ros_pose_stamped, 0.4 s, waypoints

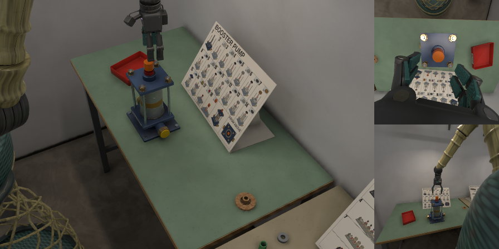R 589 -348 332, 0 1 -100, 77 64 0, 79. Base. Camera -357 -935 1112, 63 31 -71, 44 -90 0
pose: {position: {x: 0.5894, y: -0.3476, z: 0.3320}, orientation: {x: -0.427, y: -0.904, z: -0.002, w: 0.003}}
gripper: {position: 0.0794}
base: {forward: 0.0000, left: 0.0000, turn_left: 0.000}

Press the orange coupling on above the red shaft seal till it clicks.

pose: {position: {x: 0.6427, y: -0.4114, z: 0.3880}, orientation: {x: -0.427, y: -0.904, z: -0.002, w: 0.005}}
gripper: {position: 0.0797}
base: {forward: -0.0001, left: 0.0000, turn_left: 0.000}
